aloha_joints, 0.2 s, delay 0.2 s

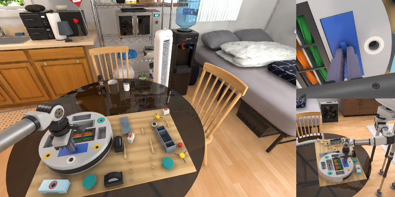R joints -69 101 101 105 81 77 67, 709 153 95, 0 -1 -100, -98 18 0, 7. Torso joints 591. Base. Camera 249 -33 656, 73 -30 -61, -37 -93 0
[-1.209, 1.768, 1.763, 1.825, 1.412, 1.337, 1.177, 0.06, 0.591, 0.000, 0.000, 0.000]

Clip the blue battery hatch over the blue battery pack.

[-1.196, 1.738, 1.802, 1.814, 1.446, 1.311, 1.174, 0.00, 0.590, 0.000, 0.000, 0.000]
